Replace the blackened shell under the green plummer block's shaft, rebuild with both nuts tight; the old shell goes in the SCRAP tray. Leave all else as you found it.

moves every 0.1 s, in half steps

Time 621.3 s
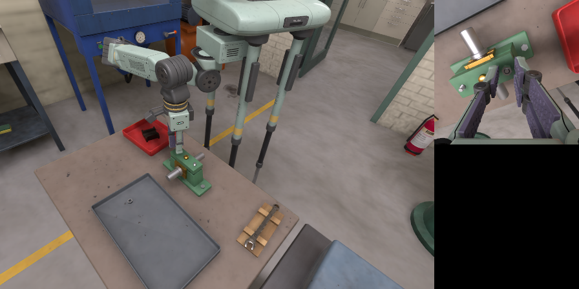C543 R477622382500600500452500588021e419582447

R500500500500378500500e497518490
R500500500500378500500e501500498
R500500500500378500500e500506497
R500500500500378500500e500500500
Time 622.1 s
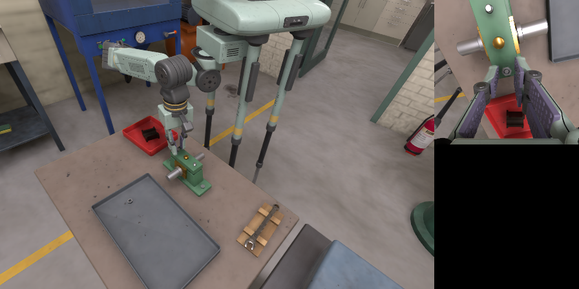C543 R477622382500600500421500438021e419584446

R500500500500376500500e500502500
R500500500500376500500e500506497
R500500500500378500500e502494501
R500500500500380500500e500500500
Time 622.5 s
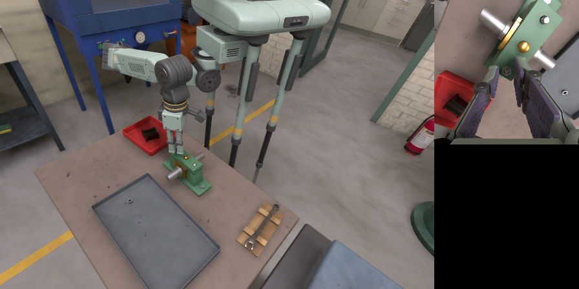C543 R477622382500600500496500400021e419584446

R500500500500376500500e502496501
R500500500500376500500e498510496
R500500500500380500500e500500500
R500500500500378500500e500498500
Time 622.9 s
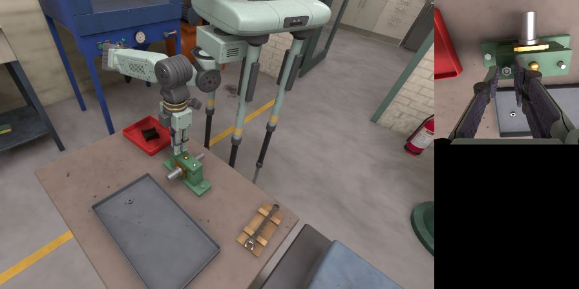C543 R477622382500600500574500433021e419585446

R500500500500376500500e500498500
R500504500500378500500e500496503
R500510500500386500500e500502500
R500506500500426500500
